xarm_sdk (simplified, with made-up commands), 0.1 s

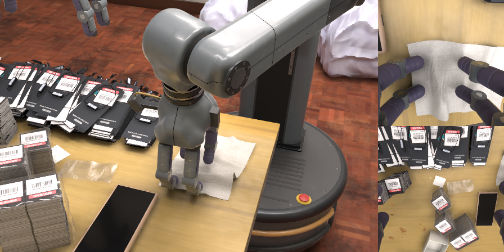R 692 -300 262, 0 0 -100, 0 100 0, 151, tips 22 -87 176, 22 87 176, -22 87 176, -22 -87 176. L 716 -46 23, -21 0 -98, -98 1 21, 43, tips 22 31 176, 22 -32 175, -22 -32 175, -22 31 176. Camera 1292 136 547, -77 -25 -58, -31 95 0
right.set_servo_cartesian([692.2, -299.8, 261.5, -180.0, 0.1, -180.0])
right.set_gripper_position(850)
right.move_thumb(22.1, -87.4, 176.0)
right.move_index(22.1, 87.2, 176.1)
right.move_middle(-22.1, 87.2, 176.1)
right.move_ring(-22.1, -87.2, 176.1)
left.set_servo_cartesian([715.5, -46.1, 23.2, 168.1, -0.1, -90.8])
left.set_gripper_position(244)
left.move_thumb(22.0, 30.8, 175.9)
left.move_index(22.1, -31.8, 174.8)
left.move_middle(-22.1, -31.8, 174.7)
left.move_ring(-22.1, 30.8, 176.2)

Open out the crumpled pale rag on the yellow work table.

right.set_servo_cartesian([693.5, -300.1, 260.5, -180.0, 0.0, -180.0])
left.set_servo_cartesian([717.1, -44.6, 16.7, 167.9, 0.2, -90.7])
left.set_gripper_position(287)
left.move_thumb(22.1, 30.2, 175.8)
left.move_index(22.1, -39.9, 177.3)
left.move_middle(-22.1, -39.7, 177.5)
left.move_ring(-22.1, 30.7, 176.3)
